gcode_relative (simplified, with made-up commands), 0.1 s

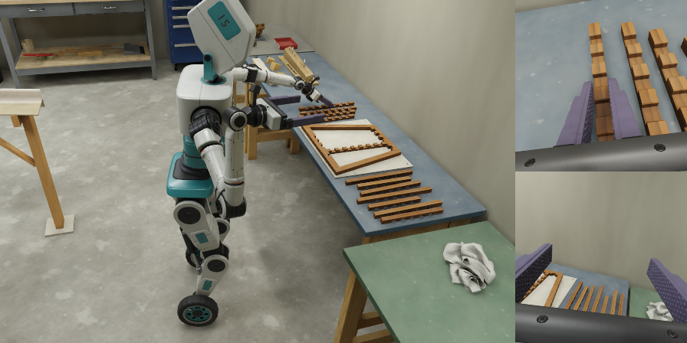R 392 -354 493, 90 43 -7, 43 -90 -1, 128. L 695 634 13, 79 21 -57, 26 -97 0, 19. Base. Camera 171 -1591 1130, 4 81 -58, 100 -3 4

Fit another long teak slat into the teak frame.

T2 G91 G1 X0.1 Y0.0 Z8.1 A0.0 B0.0 C0.0 S0.5
